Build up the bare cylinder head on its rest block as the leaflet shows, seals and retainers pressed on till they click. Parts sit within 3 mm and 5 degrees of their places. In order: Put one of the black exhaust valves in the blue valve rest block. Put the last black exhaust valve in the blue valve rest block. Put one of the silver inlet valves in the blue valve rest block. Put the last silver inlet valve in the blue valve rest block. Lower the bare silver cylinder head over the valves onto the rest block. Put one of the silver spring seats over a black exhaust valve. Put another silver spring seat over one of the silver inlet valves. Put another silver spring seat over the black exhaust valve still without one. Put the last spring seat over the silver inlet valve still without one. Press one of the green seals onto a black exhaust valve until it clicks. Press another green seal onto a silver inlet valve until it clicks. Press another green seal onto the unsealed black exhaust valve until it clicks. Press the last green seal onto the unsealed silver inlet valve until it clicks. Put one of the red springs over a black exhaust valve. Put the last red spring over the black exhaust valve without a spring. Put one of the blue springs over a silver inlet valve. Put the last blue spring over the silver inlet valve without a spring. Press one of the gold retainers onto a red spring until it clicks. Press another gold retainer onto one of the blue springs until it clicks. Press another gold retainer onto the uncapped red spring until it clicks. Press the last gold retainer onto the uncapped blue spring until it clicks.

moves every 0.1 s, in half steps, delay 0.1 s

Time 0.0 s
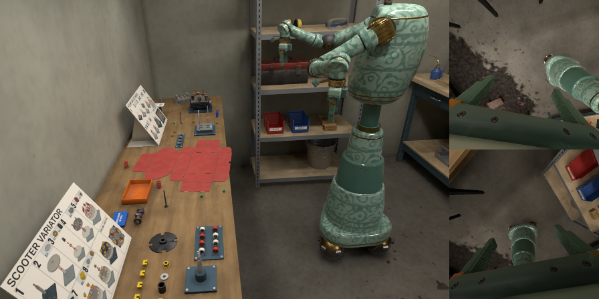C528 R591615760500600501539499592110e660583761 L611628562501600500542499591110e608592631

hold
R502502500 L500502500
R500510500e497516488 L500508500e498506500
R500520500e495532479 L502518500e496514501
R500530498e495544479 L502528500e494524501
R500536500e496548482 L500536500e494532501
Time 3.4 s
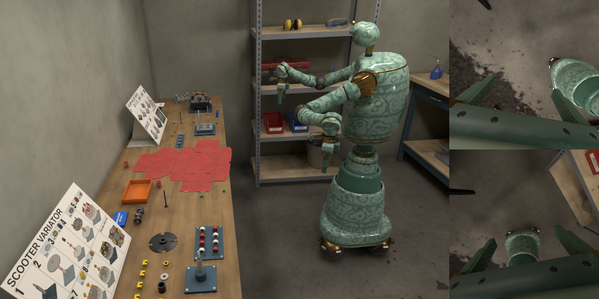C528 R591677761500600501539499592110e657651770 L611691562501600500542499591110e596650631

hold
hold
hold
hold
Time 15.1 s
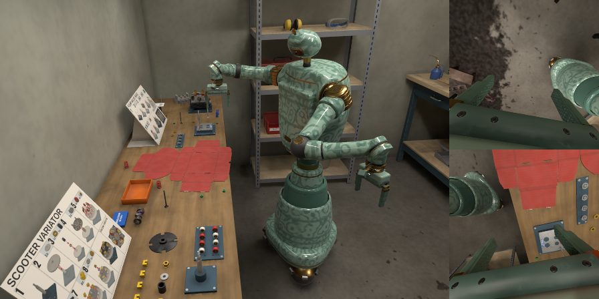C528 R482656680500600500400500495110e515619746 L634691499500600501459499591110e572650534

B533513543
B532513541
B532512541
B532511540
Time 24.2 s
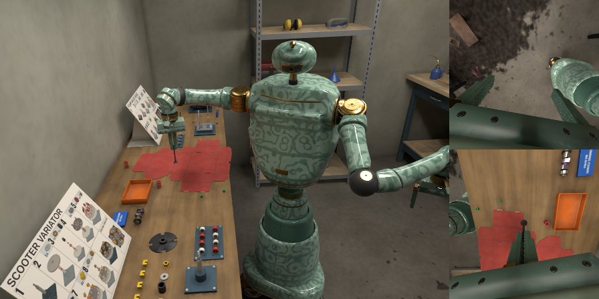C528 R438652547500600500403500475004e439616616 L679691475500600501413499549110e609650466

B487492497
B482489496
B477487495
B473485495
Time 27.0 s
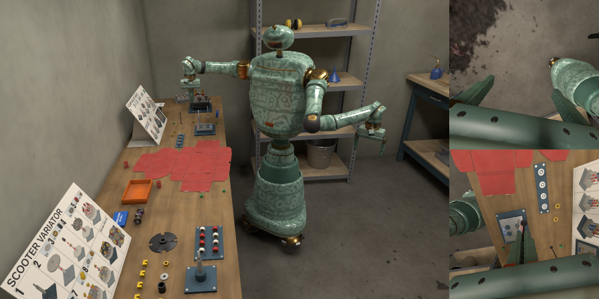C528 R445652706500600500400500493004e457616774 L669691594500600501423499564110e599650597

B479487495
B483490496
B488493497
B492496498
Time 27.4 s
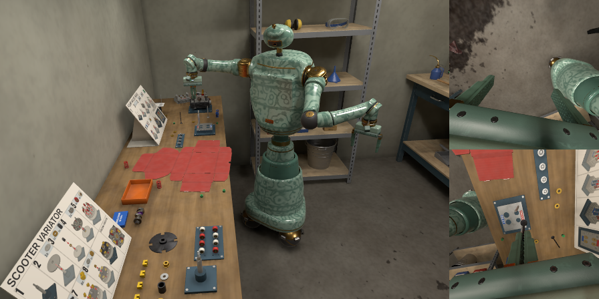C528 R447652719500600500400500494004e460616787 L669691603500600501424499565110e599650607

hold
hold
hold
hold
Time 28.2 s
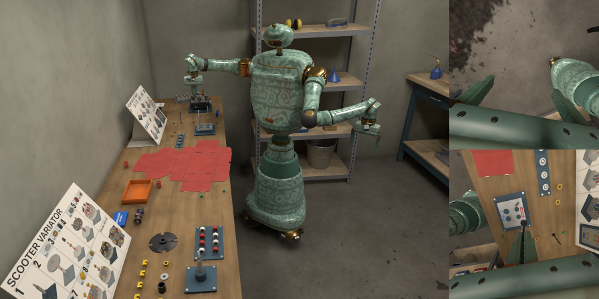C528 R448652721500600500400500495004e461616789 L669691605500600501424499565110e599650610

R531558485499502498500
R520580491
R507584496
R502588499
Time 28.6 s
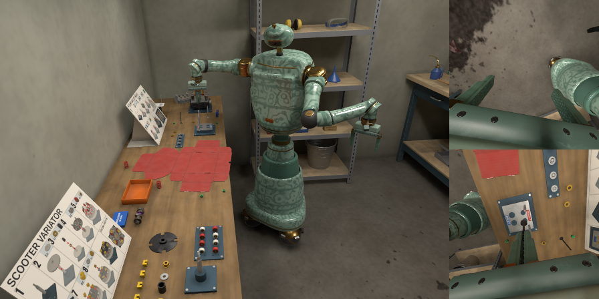C528 R454661718500600500400500496004e461618789 L670691605500600501424499565110e599650610

R500586500
R498572501
R498550501
R501526502
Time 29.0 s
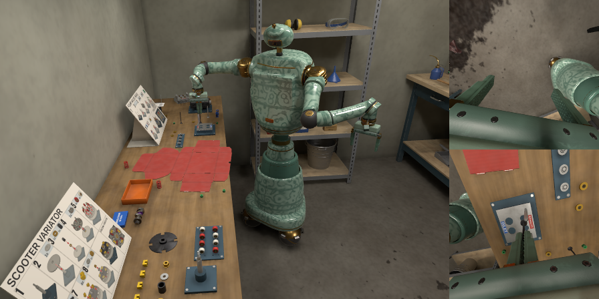C528 R454679718500600500400500496004e461622790 L670691605500600501424499565110e599650610

R501508502
hold
hold
hold
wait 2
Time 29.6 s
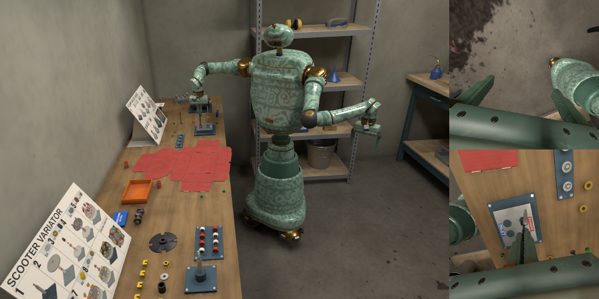C528 R454682718500600500400500496004e461623790 L670691605500600501424499565110e599650610

hold
R503504496
R505510493
R504512491
R501510493
R500510496
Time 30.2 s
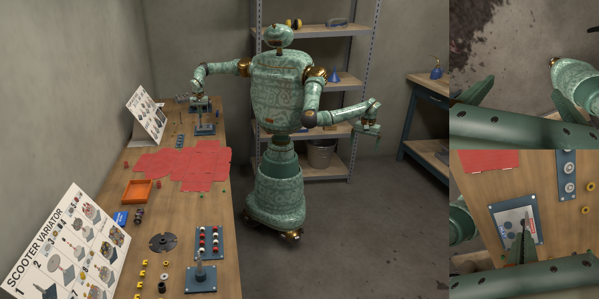C528 R454684717500600500400500496004e461624788 L670691605500600501424499565110e599650610

R499508498
R500504500
R500504500
hold
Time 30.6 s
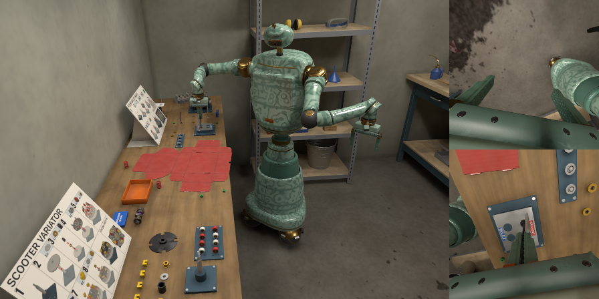C528 R454685716500600500400500496004e461625788 L670691605500600501424499565110e599650610

hold
R499502503
R500500504
R501500506
hold
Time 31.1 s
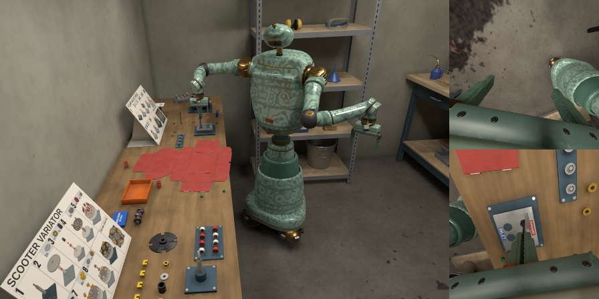C528 R454685717500600500400500496004e461624789 L670691605500600501424499565110e599650610

R500500504
R500500504
R501502502
R502504499
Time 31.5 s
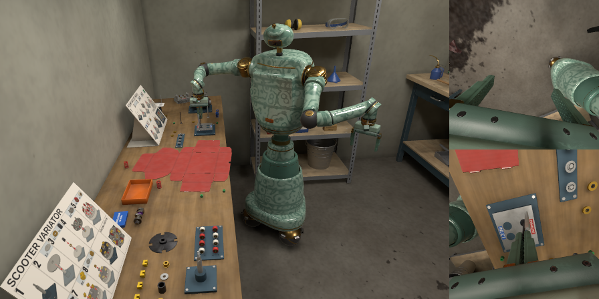C528 R454685717500600500400500496004e461624789 L670691605500600501424499565110e599650610

hold
hold
hold
R500500500498500501512
hold
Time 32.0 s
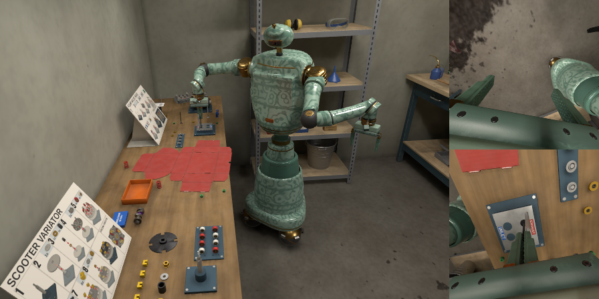C528 R454686717500600500400500496015e461624789 L670691605500600501424499565110e599650610

hold
R500498500
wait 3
R500482500
R501460502
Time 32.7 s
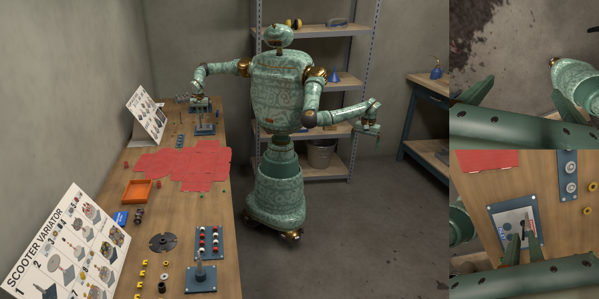C528 R454685717500600500400500496016e461624789 L670691605500600501424499565110e599650610

R499432503
R495416507502498499500
R474424528502488499500
R452450549500476500518
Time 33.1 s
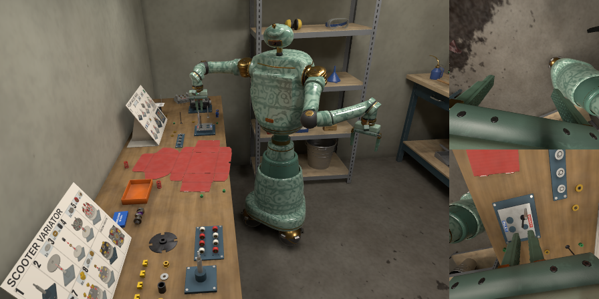C528 R453671718500600500400500494016e461621790 L670691605500600501424499565110e599650610

R437484567500468500500
R431508573501466502500
R427522575501466502500
R429530574501466502500
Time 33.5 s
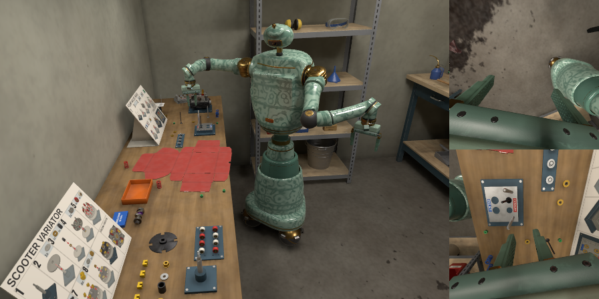C528 R440668732500600500404500472034e466617798 L670691605500600501424499565110e599650610

R429534574499466503500
R430536571499466503500
R433540569501466502500
R436538565502468504500
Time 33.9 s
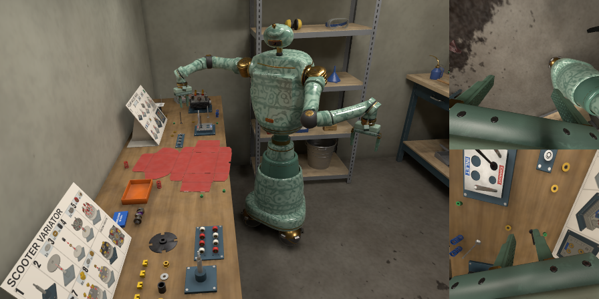C528 R425676747501600500414500450034e470614803 L670691605500600501424499565110e599650610

R450530550501474502500
R467520535501482502500
R485512518
R495504507
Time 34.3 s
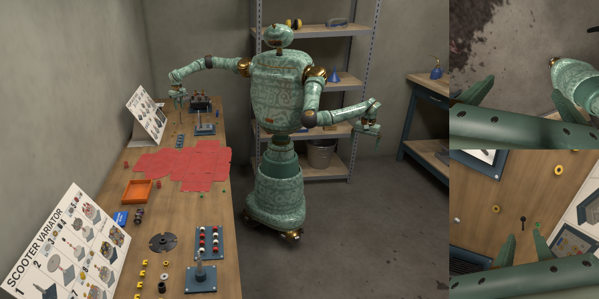C528 R416682757501600500423501436034e470615803 L669691605500600501424499565110e599650610

hold
hold
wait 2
R505512497498500501492
R510526497
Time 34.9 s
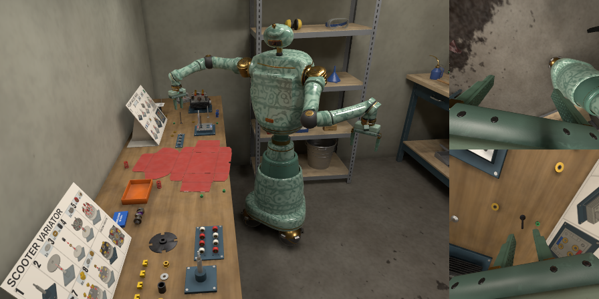C528 R416682757500600500423500436034e470615804 L670691605500600501424499565110e599650610

R508534498
R504536500
R502536499
R500530500
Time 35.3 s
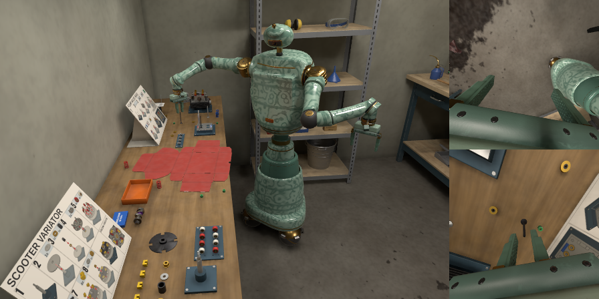C528 R417689757500600500423500436026e470615803 L670691605500600501424499565110e599650610

R501516502
R501504502
hold
R500500500500498500474
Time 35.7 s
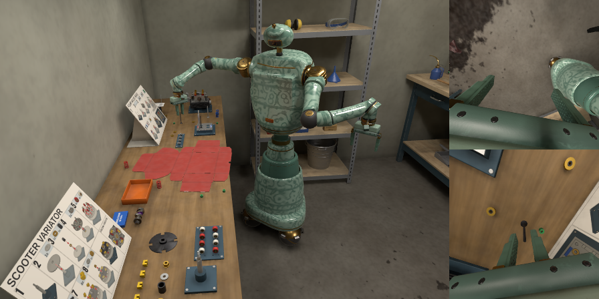C528 R417692757500600500423500436026e469616803 L670691605500600501424499565110e599650610

hold
R500498500500500500500
hold
R502496499
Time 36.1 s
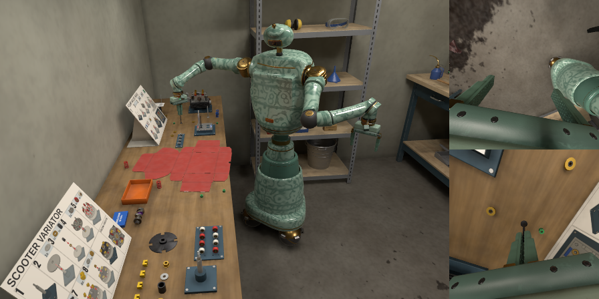C528 R417692757500600500423500436004e469616803 L670691605500600501424499565110e599650610

R502484499
R500472500
R501464502
R501466502
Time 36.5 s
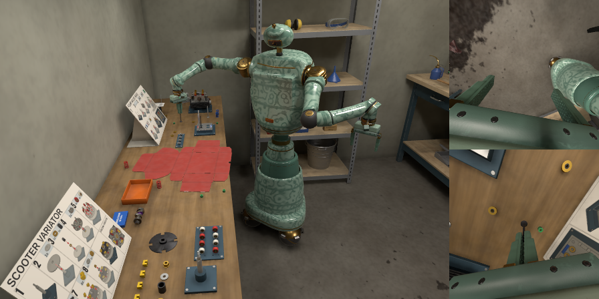C528 R417689757500600500423500436004e469616803 L670691605500600501424499565110e599650610

R501478502
hold
R500498500
hold
R502496499
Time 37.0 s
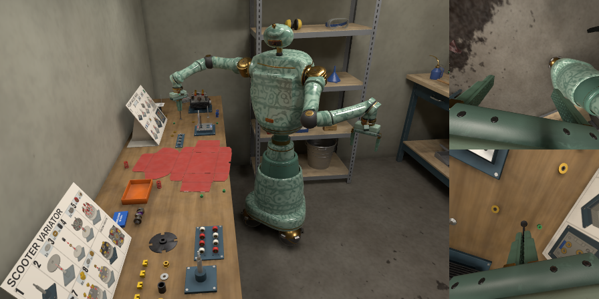C528 R417685757500600500423500436004e470614804 L669691605500600501424499565110e599650610

R506482494500504500500
R514466488500508500500
R531448474500516500500
R549434461499524498500
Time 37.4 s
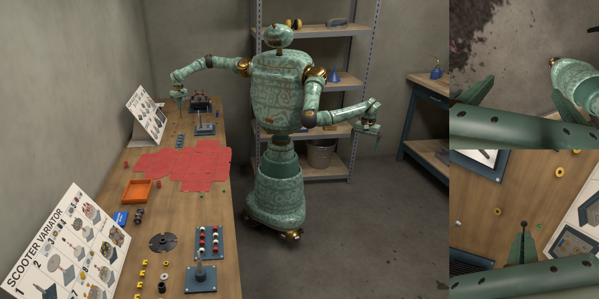C528 R419680755500600500421500439004e470614804 L669691605500600501424499565110e599650610

R561428453501530497500
R563428449501532497500
R564428446501532497500
R564430446499532498500
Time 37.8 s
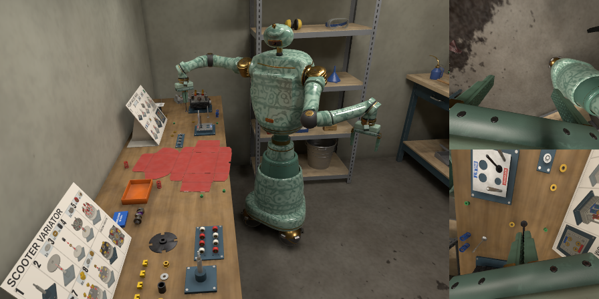C528 R433664743499600500409499460004e471612805 L670691605500600501424499565110e599650610

R568434444498534496500
R569438443500534496500
R571456442501536497500
R568480444501534497500e471514459
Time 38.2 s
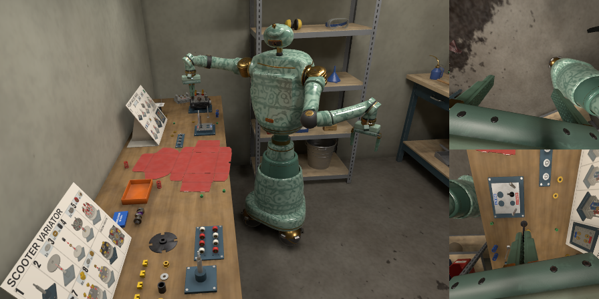C528 R446651732499600500401499483004e466615799 L670691605500600501424499565110e599650610

R552522458499526498500
R531560474499516498500
R513584491
R503586496
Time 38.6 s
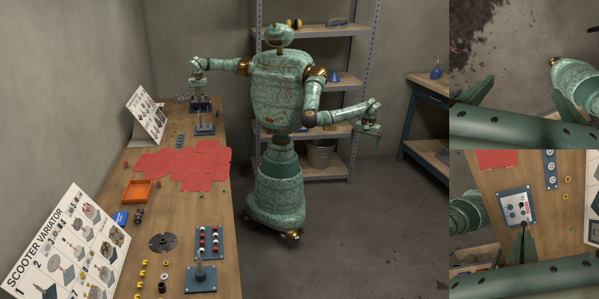C528 R454659725500600500400500497004e464617796 L670691605500600501424499565110e599650610

R500586500
R500582500
R500568500
R500550500
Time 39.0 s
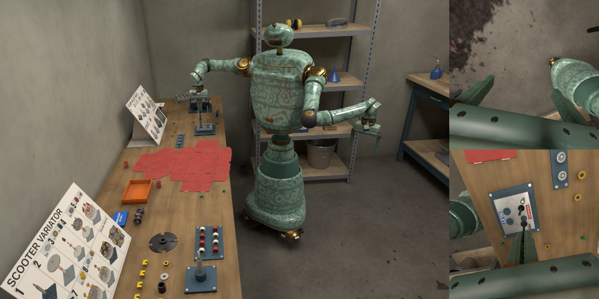C528 R454677725500600500400500497004e465619797 L670691605500600501424499565110e599650610

R500526500
R501508502
hold
hold
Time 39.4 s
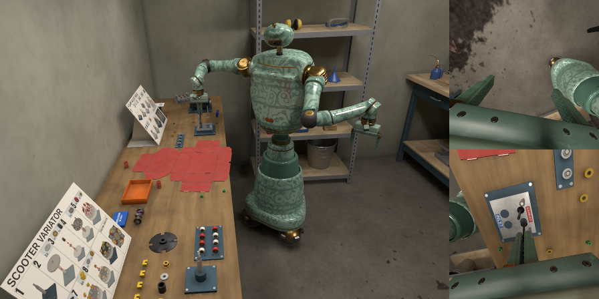C528 R454682725500600500400500497004e465620796 L670691605500600501424499565110e599650610

R501506497
R500514496
R500516496
R500512496
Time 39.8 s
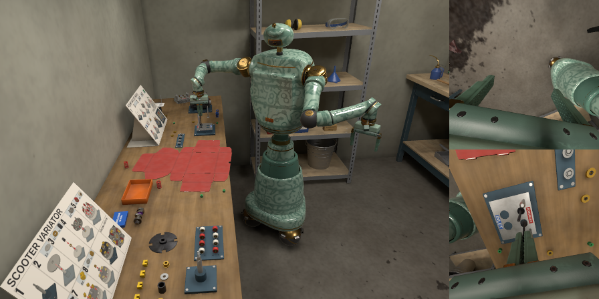C528 R454684725500600500400500497004e465621796 L670691605500600501424499565110e599650610

R500508496
R501508497
hold
hold
